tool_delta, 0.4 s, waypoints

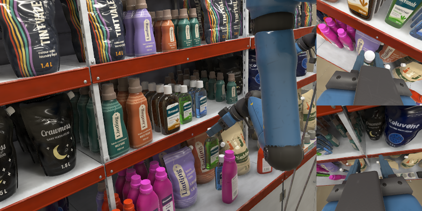R 581 241 1421, -56 60 57, 72 0 70, 57. L 185 455 1112, -67 64 37, 49 1 87, 30. Base. Camera 810, -2 28 96, 100 8 0

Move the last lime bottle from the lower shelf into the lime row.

R500500500 L638559438498500502490 B500500500
